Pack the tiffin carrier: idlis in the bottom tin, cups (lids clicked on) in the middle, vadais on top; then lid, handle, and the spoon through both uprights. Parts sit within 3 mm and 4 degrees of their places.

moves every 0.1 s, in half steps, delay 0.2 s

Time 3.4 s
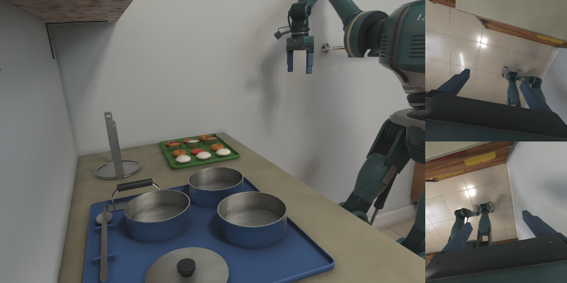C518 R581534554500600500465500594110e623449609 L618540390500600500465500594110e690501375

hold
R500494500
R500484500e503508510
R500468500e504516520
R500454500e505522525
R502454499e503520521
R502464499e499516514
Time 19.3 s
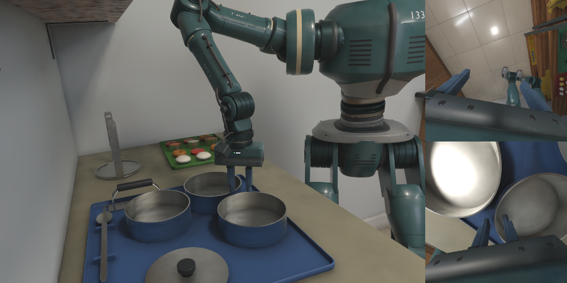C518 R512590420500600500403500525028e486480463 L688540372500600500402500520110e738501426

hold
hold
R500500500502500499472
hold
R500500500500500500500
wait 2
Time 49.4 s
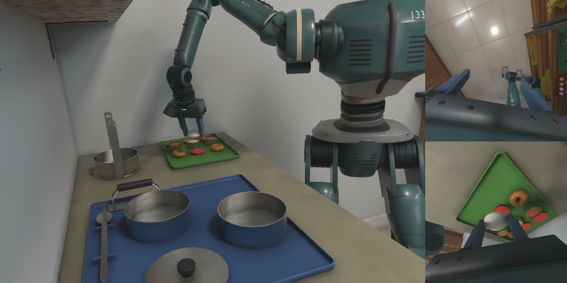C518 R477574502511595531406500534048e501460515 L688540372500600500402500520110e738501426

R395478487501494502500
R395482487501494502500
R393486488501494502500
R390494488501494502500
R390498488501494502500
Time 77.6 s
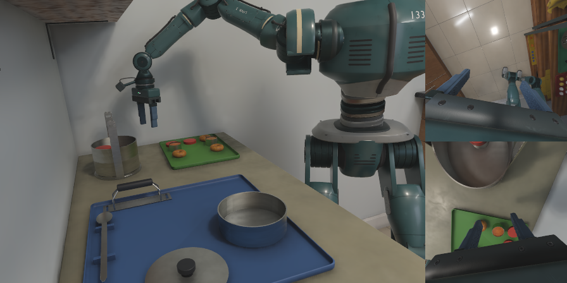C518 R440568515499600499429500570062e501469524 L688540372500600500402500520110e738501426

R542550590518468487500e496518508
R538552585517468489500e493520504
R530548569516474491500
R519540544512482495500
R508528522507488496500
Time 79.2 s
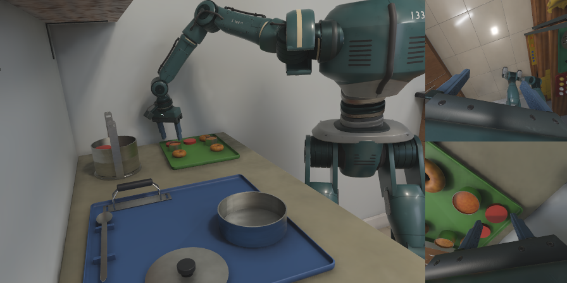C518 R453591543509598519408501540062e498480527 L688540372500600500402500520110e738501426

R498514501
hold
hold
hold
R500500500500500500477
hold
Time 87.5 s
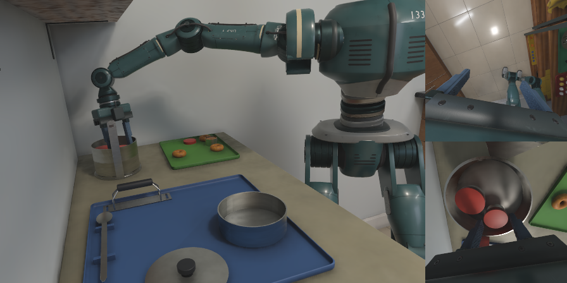C518 R422574481515598486569500572057e482494503 L688540372500600500402500520110e738501426

R532466541500466500500
R550488568500452497500
R561508584500442497500
R564518590500436500500
R566524591500436500500
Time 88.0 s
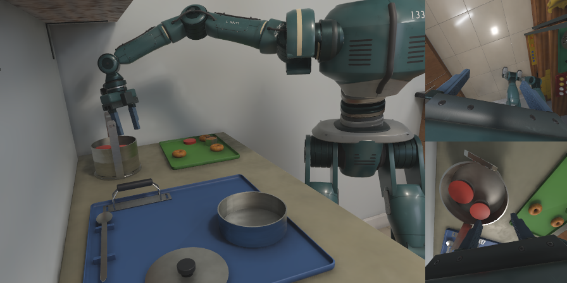C518 R430565491518598490546500589062e487484510 L688540372500600500402500520110e738501426

R565524592502436499500
R565526592502436499500
R564526590502436499500e535478538
R564526590502436499500
R562524592502434499500
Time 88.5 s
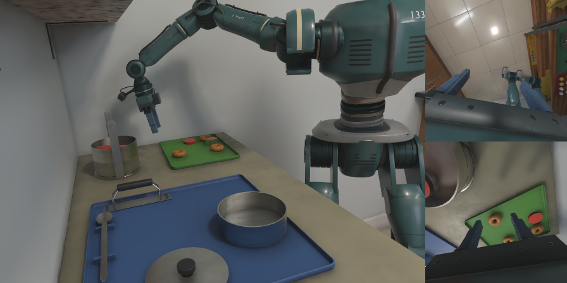C518 R447572515520598502489501599062e496476523 L688540372500600500402500520110e738501426

R562526592502434499500
R562528589502436499500
R558532584502438499500
R549534574502444499500
R534534552502458499500
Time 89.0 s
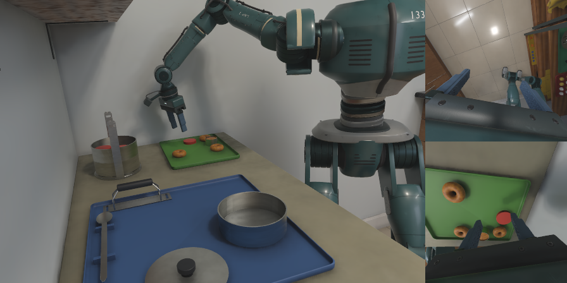C518 R464579539516598513435500576062e508473534 L688540372500600500402500520110e738501426

R519528529500474500500
R508514509500488500500
hold
hold
hold
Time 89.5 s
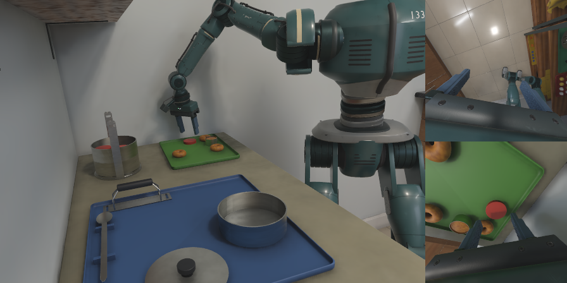C518 R471586548512598517417500555062e513475540 L688540372500600500402500520110e738501426

hold
R496520501
R493538501
R494546500
R498542501
R500526500
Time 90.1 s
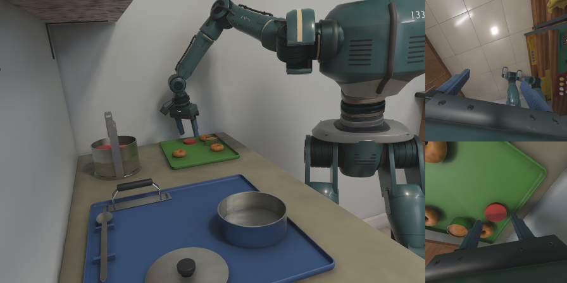C518 R470590548512598517417500556062e511478540 L688540372500600500402500520110e738501426

hold
hold
hold
R500500500501500502477
hold
hold
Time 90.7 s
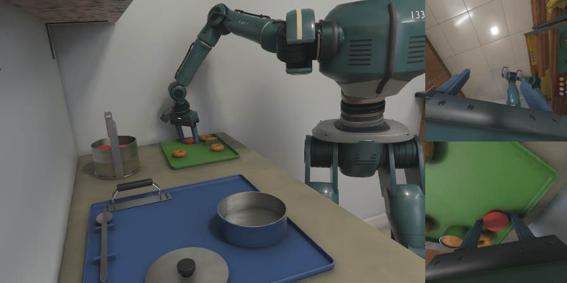C518 R470595548512598517417500556062e509482540 L688540372500600500402500520110e738501426

hold
R501492502500498500500
R501480502500496500500
R506460498500490500500
R516440491499478498500e526444494
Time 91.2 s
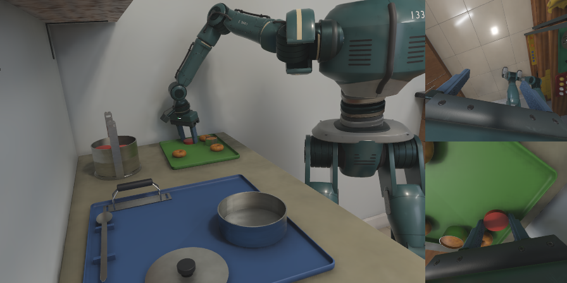C518 R470595548511598518417500555051e509481539 L688540372500600500402500520110e738501426

R535438483499470498500e523422475
R559456471500466500500e511416454
R572480465500466500500e497424437
R577494464502466499500e483438425
R568500469502470499500e479458432
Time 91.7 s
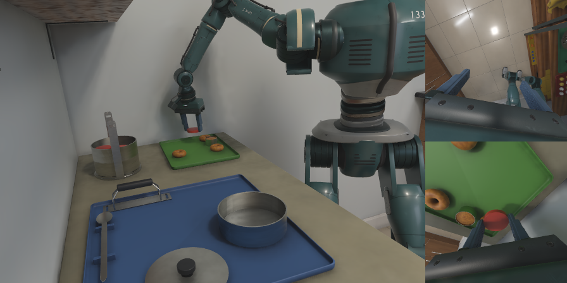C518 R477582545507598519407499537051e514465534 L688540372500600500402500520110e738501426

R550500476499480498500e481476450
R528500487499490498500e491488474
R512502495e498496491
R502500499500498500500
R500500500
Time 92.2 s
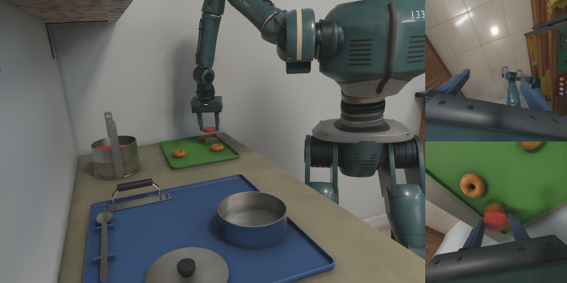C518 R492581537503598521401500516051e509455519 L688540372500600500402500520110e738501426

hold
hold
hold
hold
R498514501
R498528501
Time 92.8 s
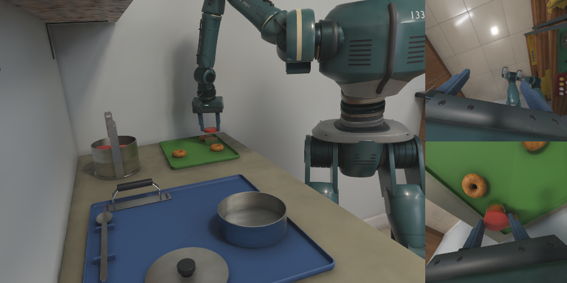C518 R493582537503598521401500515051e509455519 L688540372500600500402500520110e738501426

R500536500
R500536500
R500530500
R499524498
R497518500
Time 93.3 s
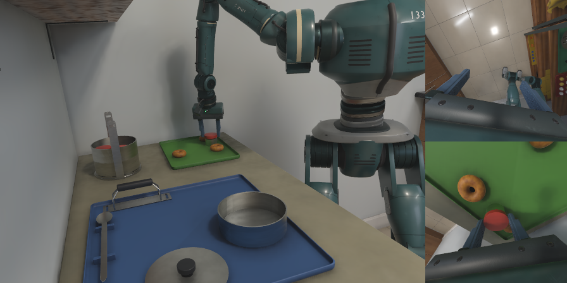C518 R493588537503598521401500515051e501461515 L688540372500600500402500520110e738501426

R499522498
R499522498
hold
hold
R497502500
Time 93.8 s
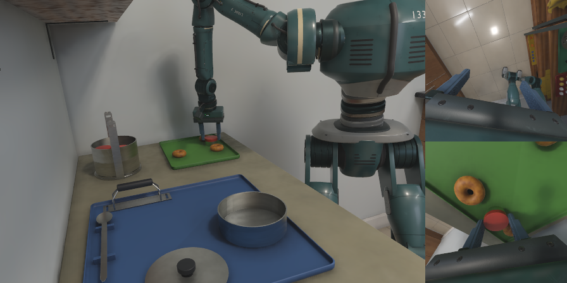C518 R493591537503598522401499516051e497464511 L688541372500600500402500520110e738501426

R496480498
R490450495
R481426487e577444545
R455424472
R431432459
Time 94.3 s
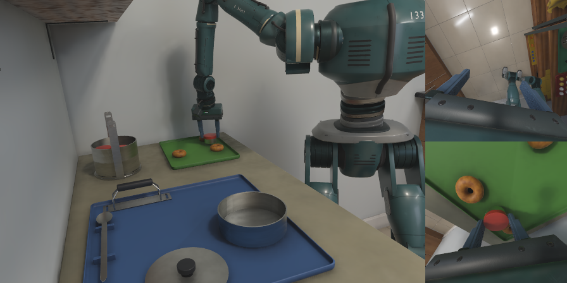C518 R491586537503598521401500515051e505459518 L688540372500600500402500520110e738501426

R417444452
R413452450
R408462447498500501500
R407472446
R404480445
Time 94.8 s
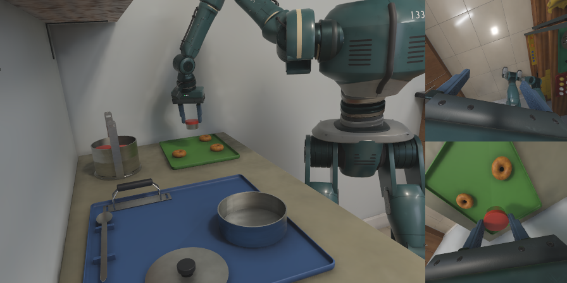C518 R474569527503598521401500515051e514453522 L688540372500600500402500520110e738501426

R404486445e448534473
R401492445e443542467
R401496445e442550465
R402498444e443558464
R404498445e445562460
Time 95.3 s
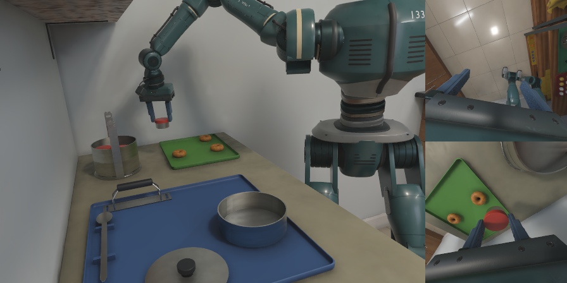C518 R448564513503598521401500515051e502462517 L688540372500600500402500520110e738501426

R404500445e447572456
R408500450e450578453
R428502461
R452500475
R475498489
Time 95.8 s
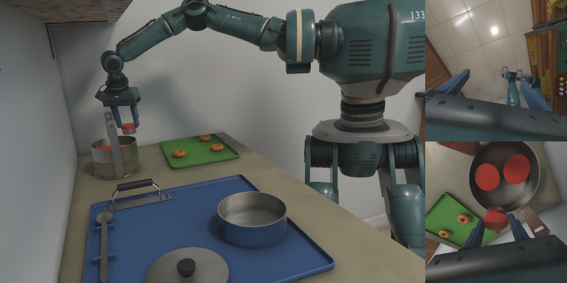C518 R422563499504598521401500515051e487480506 L688540372500600500402500520110e738501426

R490498498
R498500501500500500500
hold
hold
hold
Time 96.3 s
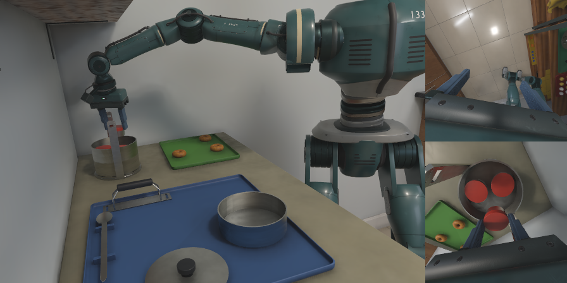C518 R416563496503598521401500515051e483487502 L688540372500600500402500520110e738501426

hold
R500514497
R500532497
R500552497
R499558498
R500550500
R500532500
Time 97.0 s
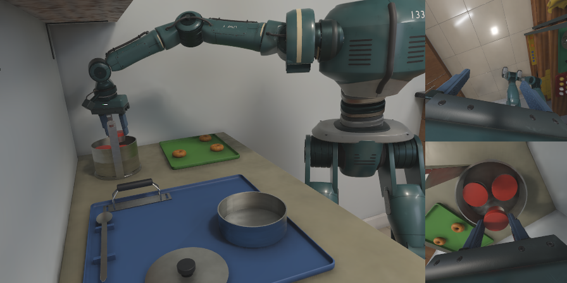C518 R416570495503598521401500515051e483490501 L688540372500600500402500520110e738501426

R500516500
hold
hold
hold
hold
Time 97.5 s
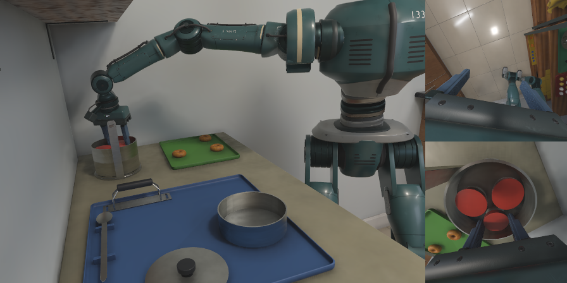C518 R416577495503598521401500515051e482495500 L688540372500600500402500520110e738501426

R500500500
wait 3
R500502500500500500510
R500502500500500500506
hold
hold
R500494500
